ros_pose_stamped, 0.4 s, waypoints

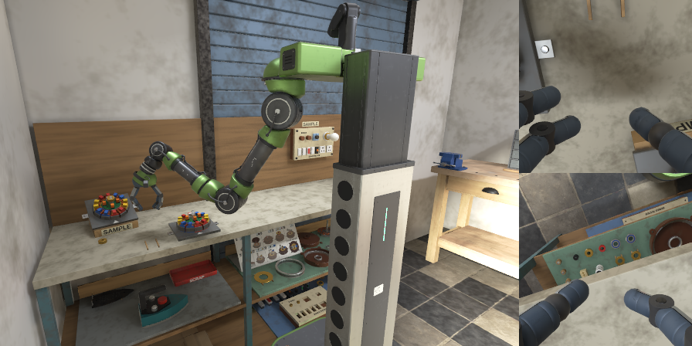R 267 -478 99, 0 0 -100, 24 97 1, 66, tips 0 -21 146, 12 104 128, -12 21 147. L 468 625 124, 0 1 -100, 18 98 1, 43, tips 0 27 145, 12 -41 146, -12 -26 146. Base. Camera -701 752 519, 85 -48 -23, -49 -87 -1
right_pose: {position: {x: 0.2673, y: -0.4777, z: 0.0989}, orientation: {x: 0.123, y: 0.992, z: 0.002, w: 0.002}}
right_gripper: {position: 0.0664}
right_thumb: {thumb_x: 0.0000, thumb_y: -0.0212, thumb_z: 0.1456}
right_index: {index_x: 0.0115, index_y: 0.1037, index_z: 0.1281}
right_middle: {middle_x: -0.0115, middle_y: 0.0210, middle_z: 0.1470}
left_pose: {position: {x: 0.4681, y: 0.6249, z: 0.1237}, orientation: {x: 0.089, y: 0.996, z: 0.006, w: 0.000}}
left_gripper: {position: 0.0428}
left_thumb: {thumb_x: 0.0000, thumb_y: 0.0265, thumb_z: 0.1450}
left_index: {index_x: 0.0115, index_y: -0.0411, index_z: 0.1464}
left_middle: {middle_x: -0.0115, middle_y: -0.0257, middle_z: 0.1463}
base: {forward: 0.0000, left: 0.0000, turn_left: 0.000}

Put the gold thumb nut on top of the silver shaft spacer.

right_pose: {position: {x: 0.2674, y: -0.4773, z: 0.0989}, orientation: {x: 0.123, y: 0.992, z: 0.003, w: 0.001}}
right_gripper: {position: 0.0658}
right_thumb: {thumb_x: 0.0000, thumb_y: -0.0214, thumb_z: 0.1458}
right_index: {index_x: 0.0115, index_y: 0.1040, index_z: 0.1284}
right_middle: {middle_x: -0.0115, middle_y: 0.0209, middle_z: 0.1470}
left_pose: {position: {x: 0.4808, y: 0.7618, z: 0.1184}, orientation: {x: 0.075, y: 0.997, z: -0.011, w: 0.000}}
left_gripper: {position: 0.0342}
left_thumb: {thumb_x: 0.0000, thumb_y: 0.0225, thumb_z: 0.1450}
left_index: {index_x: 0.0115, index_y: -0.0332, index_z: 0.1464}
left_middle: {middle_x: -0.0115, middle_y: -0.0227, middle_z: 0.1463}
base: {forward: -0.0001, left: -0.0001, turn_left: 0.000}
